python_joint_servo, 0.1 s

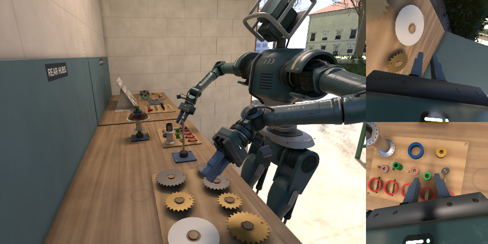R joints 66 88 -96 122 54 -33 30, 416 -351 61, 54 19 -82, 34 -94 1, 34. L joints 70 79 -88 121 22 -63 -3, 506 404 154, 75 30 -59, 54 23 81, 18. Torso joints 466. Base. Camera 682 866 453, -22 -93 -30, -97 24 -2
right.servo_j([1.159, 1.543, -1.671, 2.126, 0.945, -0.581, 0.522])
right.gripper.move(0.034)
left.servo_j([1.221, 1.377, -1.527, 2.116, 0.382, -1.096, -0.056])
left.gripper.move(0.018)
torso.move(0.466)
base.move(0.000, 0.000, 0.000)

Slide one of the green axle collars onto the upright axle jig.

left.servo_j([1.193, 1.369, -1.533, 2.112, 0.421, -1.202, 0.011])
